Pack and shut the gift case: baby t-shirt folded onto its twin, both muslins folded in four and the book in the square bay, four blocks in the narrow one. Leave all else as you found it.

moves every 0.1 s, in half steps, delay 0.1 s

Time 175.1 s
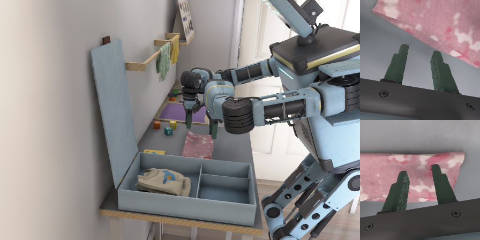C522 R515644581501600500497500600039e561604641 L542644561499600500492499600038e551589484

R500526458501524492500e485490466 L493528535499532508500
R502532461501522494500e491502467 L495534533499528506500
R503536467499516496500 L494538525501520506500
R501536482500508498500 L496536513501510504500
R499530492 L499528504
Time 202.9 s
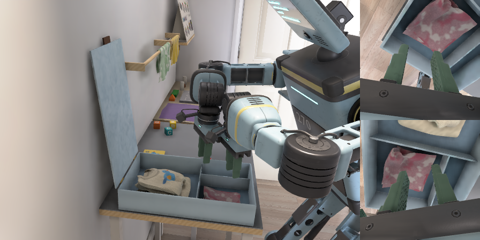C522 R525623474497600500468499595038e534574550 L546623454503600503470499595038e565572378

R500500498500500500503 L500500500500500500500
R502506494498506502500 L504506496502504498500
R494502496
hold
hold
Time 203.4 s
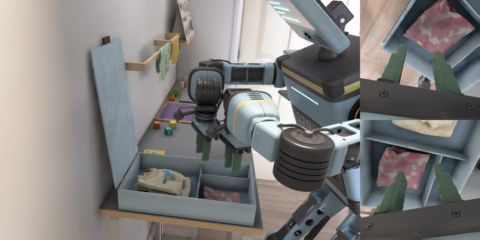C522 R524622476498600502468497595041e534573550 L546622455502600499469501595038e563570380

R496498506 L504498498
R490494518 L504494492
R481486536 L506486488
R473482553 L508482486
R475482557498494502500 L506480484502496498500
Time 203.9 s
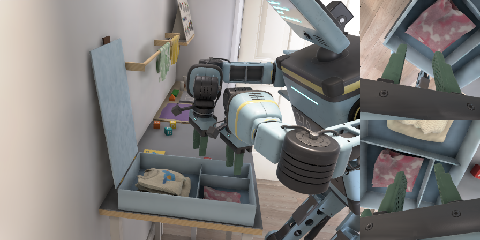C522 R520619483496600501466498594041e535572558 L547619453503600501468500595038e565569378

R481482552498488502503 L502482484504490498504
R489482546496482506500 L496484486504480494500
R497486542492474508500 L488486488506472490506
R503488540492470508500 L484486488506470490500
R505488538492470508504 L484488488506470490503e512496484
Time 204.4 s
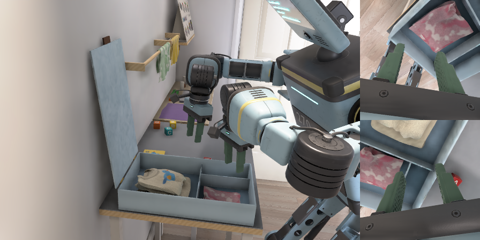C522 R517615495491600495451500587044e537571571 L546615449508600506452498588044e567569374

R505486536492470508500 L482488488508470490500e510494488
R507486534492470508500 L482488490508468490500
R507488534492470508500 L482488490506468492500
R505488530492470510504 L480488492508470494504
R505490526492470510500 L478490496510472496500
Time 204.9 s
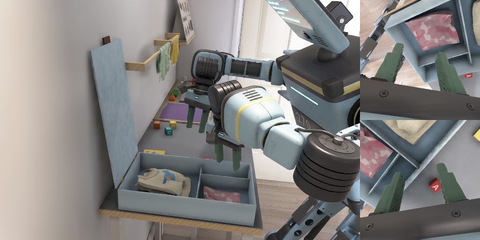C522 R519611506485597483426500567052e544571589 L540611446513598518426498568051e571568370

R506490522492470512500 L476492499512472500500
R506492518494470512500e523496536 L476492501514472504500
R506492516494470512504 L476492501514472504504
R506492516492472512500 L474492501514472504500
R506494516492472510500 L474492503514472504500
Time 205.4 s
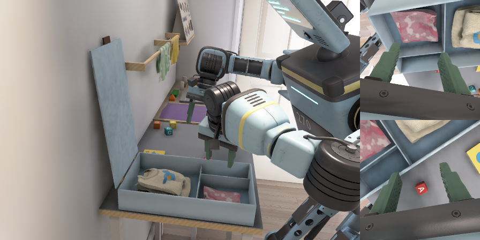C522 R521609511480594472410494543056e551572599 L534609446505594533411489545055e574570366

R506492516494470512500 L474490501512472504500
R506490516494470512504 L474492501512472502504
R508492514494470510500 L476492501514472502500
R506492514494474510500 L476492501512474504500
R504494510496480508500 L482494500508482504500
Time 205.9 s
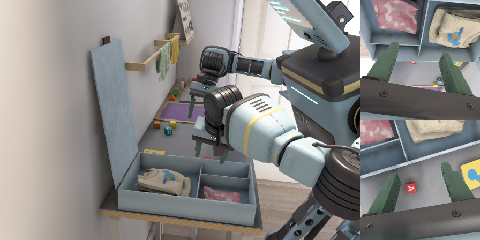C522 R522607515479590462403486520060e556573606 L527607446494590543403484520059e577571363

R504496506496486506500 L490498500506488502500
R502500504498494502500
hold
L500498500
hold
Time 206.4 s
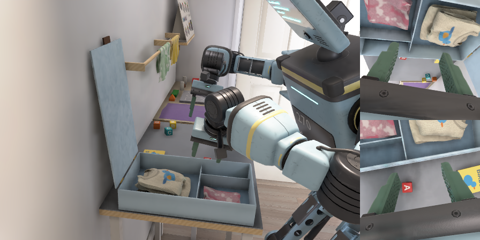C522 R523606516479589459402483512060e560574610 L525606447489588546402482512059e578572362

hold
B500498499
B499494497
B498490495
B498487494
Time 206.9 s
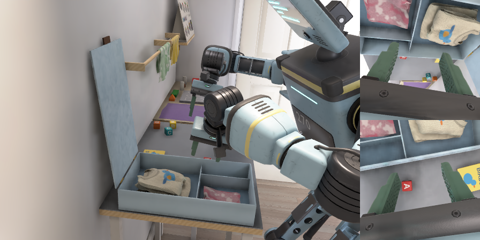C522 R523606519479589459402483513060e561574613 L525606450490588546403482513059e577572365

R500498502 B498483492
B497480490
B496476489
B496473488
B496471486
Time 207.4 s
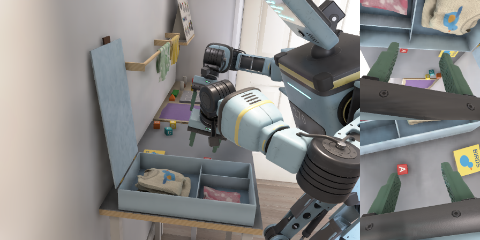C522 R525606536477589460403483516060e566574627 L524606466492588546403482517059e573572380

B495469484
B495466484
B495465484
L500500502 B494464483
B494463482
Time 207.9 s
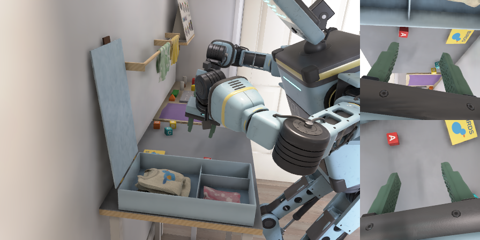C522 R529606562475589461404483523060e575574651 L523606493495588547404482523059e567572403

B494462482
B494462482
B494463482
B494464482
B495465483
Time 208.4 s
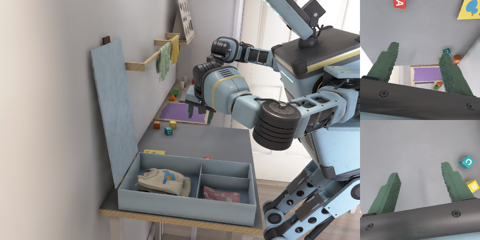C522 R535606591472589463406483529060e588574676 L525606522498588547406482530059e562572429

B495467484
B495469485
B496471486
B496473487
B496476488
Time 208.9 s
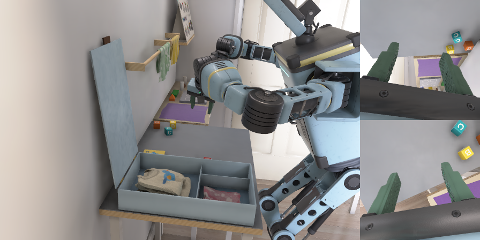C522 R542606614470589465408483535060e599574696 L528606546501588547408482535059e560572451

B497479490
B498483492
B498487494
B498491496
B499494497
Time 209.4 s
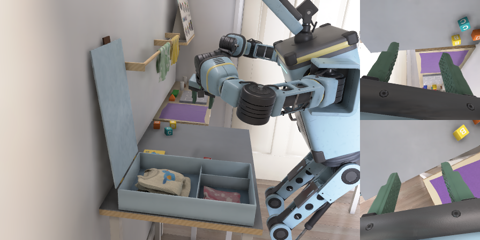C522 R546606625469589465409483537060e606574706 L530606558502588547409482538059e559572462

hold
hold
hold
hold
hold
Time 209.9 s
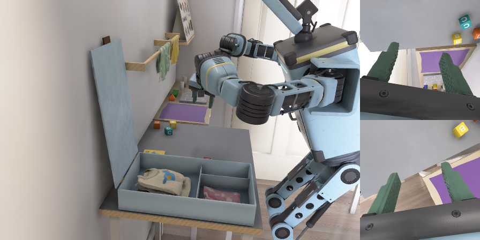C522 R546606626469589466409483537060e606574706 L530606558502588547409482538059e559572463

hold
hold
hold
R494500500499498504500 L495500506503498503500
R484500503498494509500 L490500515506498507500
R473500506494488516500 L483500528512496511500
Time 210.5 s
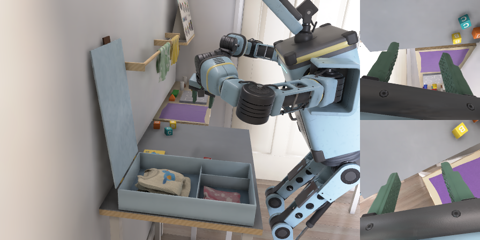C522 R545606626468588465409482537060e606574706 L529606559501588548409481537059e559572463

R461500508492484521500 L475500537517494516500
R454502507493482525500 L473502542518492518500
R454500505493482527500 L471502544518492518500
R454500505492482528500 L469502545520492519500
R454500505491480526500 L469500543520492519500
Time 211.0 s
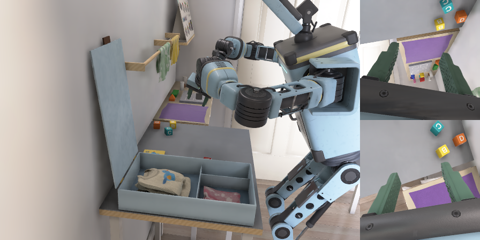C522 R535606628457578455410465525060e610578708 L523606569486579559411464528059e558576465

R454500505491480526500 L471500542520492519500
R456498505492482528500 L472498540518492520500
R462496507494486529500 L474498533517494522500
R467494508498490530500 L476494526514496527500
R473492506501494533500 L479492519509498531500
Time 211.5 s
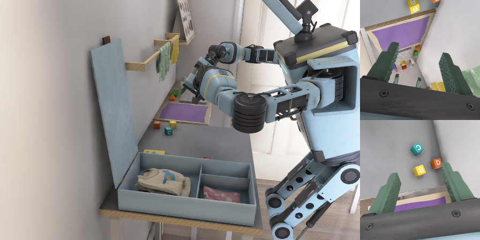C522 R522606630447561441420441512060e612583708 L514606581466561572420441513059e556583469

R477492507504498534500e514502506 L481490512505500532500e502512501
R479490508504500534500 L481492508505500532500e504514499
R481488508504500534500 L481490506506500534500
R483490505503500532500 L483490507504500534500
R483488505503502532500 L483488507504500534500
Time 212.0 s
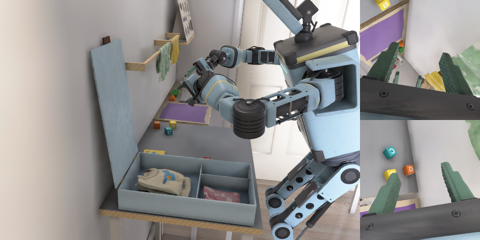C522 R516603632431543442443418508060e615585709 L509603584450543575442419508059e558589469

R481488508504502534500 L481490508506500534500
R483488507504500534500 L481488506506500534500
R483488507503500532500 L483490505504500534500
R483488507503500532500 L485488506504500534500e517560514
R485488505504500534500 L486490508505500532500e528590525
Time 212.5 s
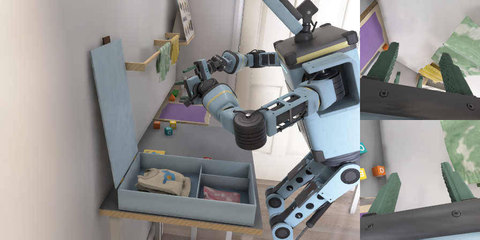C522 R511600634420522444471404504060e618591709 L504600586439522577472404504059e561601471

R487490504504500534500 L485490506505500532500e543612539
R487490504504500534500 L487490504506500534500e551612545
R488490503504500534500 L487492500504498534500e551594545
R490490501504500534500 L489494499504498534500e544574541
R490488501503502532500 L490492501506500534500e536554535
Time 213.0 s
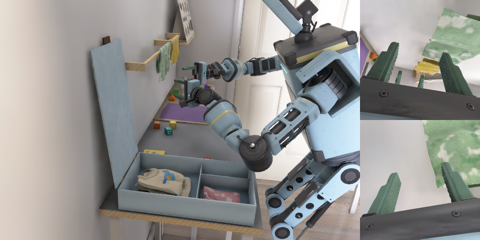C522 R507597635417497444504400499060e619604705 L500597587436498577503400500059e572626482

R490490501503502532500 L490492503506500534500e528538529
R502504499499498490500 L498500499500500500500
hold
hold
hold
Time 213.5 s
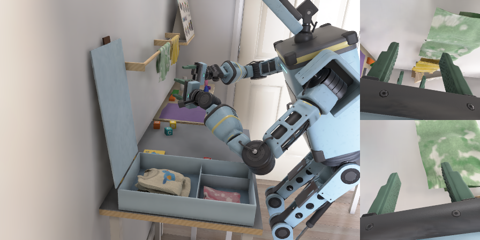C522 R507596635418494443509400499060e619604705 L500596587436495577508400500059e572626482

hold
R498500499501502502500 L499498498
R496498499502502508500 L500496500499500498500e501502504
R496498499503500516500 L500492500499502496500e499500504
R492496502502500520500 L503490503500504494500e497498503
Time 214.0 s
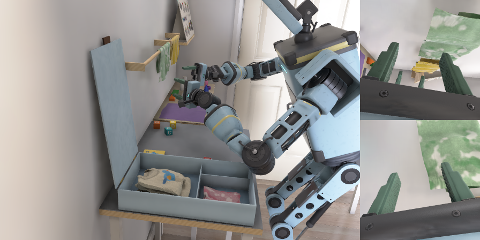C522 R507596635418490444513401498060e619607703 L500595586436495577507400500059e572626482

R492494500503500524500e496522487 L501486502e492494502
R492492500504500526500e492516488 L500484500499502496500e492492500
R492494502502500527500e490514488 L502484499498502494500e492492502
R494494502502500527500e488508489 L502482499500502494500e492492502
R494494500504500526500 L502484501500502494500e492490500
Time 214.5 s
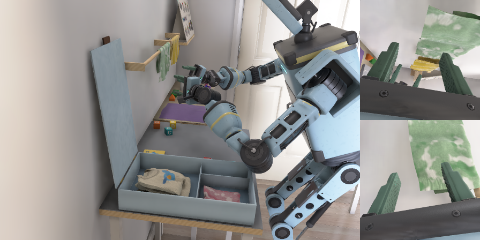C522 R505595635422473443536407495060e616612700 L500591586438499578502400500059e570625483

R492494500503502524500 L500486500501502496500e489488497
R494496502503502524500e484508488 L500486500499504496500e488486495
R494496502504500526500 L502486499498504494500e489486497
R494492502504500526500e478496490 L502484499500502494500e491484497
R494496500503500524500e478500488 L500486500501502496500
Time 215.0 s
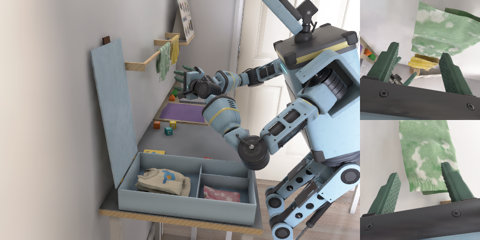C522 R503593635430458443555417492060e613613697 L501588586440502580498400501059e568622482

R494496502503500524500 L500484500499502496500
R496498499502500522500e479502485 L500488500498502494500
R496496499501500518500 L502488499
R496496501501500510500e486494496 L502494499
R500500500501500504500
